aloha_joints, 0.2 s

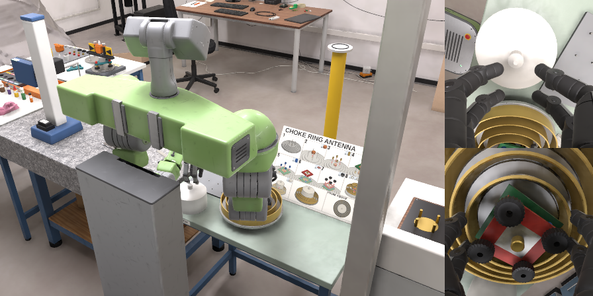R joints -32 30 28 37 141 116 -45, 553 93 96, 0 0 -100, -79 -62 0, 114, tips 19 -65 147, 18 64 147, -18 63 147, -18 -65 147. L joints 17 -7 49 73 64 -152 -110, 476 317 138, 0 0 -100, 92 39 0, 35, tips 19 25 146, 18 -25 147, -18 -25 147, -18 25 147. Torso joints 838. Base. Camera -641 -668 1139, 69 52 -50, 59 -81 -2
[0.291, -0.126, 0.858, 1.269, 1.114, -2.660, -1.916, 0.27, 0.019, 0.025, 0.146, 0.018, -0.025, 0.147, -0.018, -0.025, 0.147, -0.018, 0.025, 0.147, -0.551, 0.517, 0.487, 0.653, 2.463, 2.032, -0.793, 0.90, 0.019, -0.065, 0.147, 0.018, 0.064, 0.147, -0.018, 0.063, 0.147, -0.018, -0.065, 0.147, 0.838, 0.000, 0.000, 0.000]

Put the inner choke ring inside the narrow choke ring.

[0.292, -0.125, 0.811, 1.298, 1.079, -2.618, -1.952, 0.27, 0.019, 0.025, 0.147, 0.018, -0.026, 0.147, -0.018, -0.025, 0.147, -0.018, 0.025, 0.147, -0.551, 0.515, 0.490, 0.654, 2.460, 2.036, -0.796, 0.79, 0.019, -0.064, 0.147, 0.018, 0.064, 0.148, -0.018, 0.064, 0.148, -0.018, -0.065, 0.148, 0.838, 0.000, 0.000, 0.000]
